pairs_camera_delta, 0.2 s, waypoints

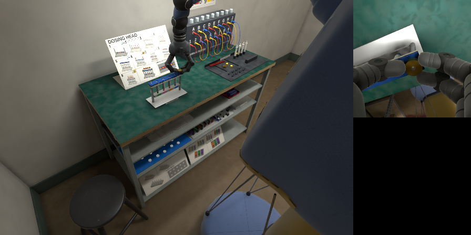R 16 -258 1055, 1 73 68, 98 -15 15, 16, tips 0 -21 158, 15 17 160, -15 18 160. Base. Camera 1474, -1 -73 -68

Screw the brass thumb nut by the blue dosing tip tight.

position x=+0 y=+0 z=+1 rotation rx=+0.5 ry=+17.8 rz=+16.8 grip=-15 thumb thumb_x=+0 thumb_y=+4 thumb_z=-2 index index_x=+0 index_y=-3 index_z=-2 middle middle_x=+0 middle_y=-3 middle_z=-2 | base forward=+0 left=+0 turn_left=+0.0
